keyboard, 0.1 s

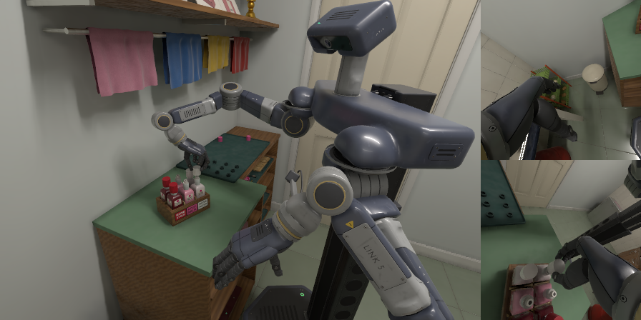R -161 477 865, 0 100 0, 98 0 22, 23, tips 15 27 124, 24 66 125, 6 65 125, -10 42 56, -22 42 51. L 34 413 327, 0 100 0, 100 0 5, 96, tips 15 12 123, 21 -106 124, 4 -106 125, -13 -107 122, -28 -104 102. Base. Camera 678, 2 45 89, 100 -4 0

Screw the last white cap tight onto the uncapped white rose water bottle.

R> f3 s1 x15
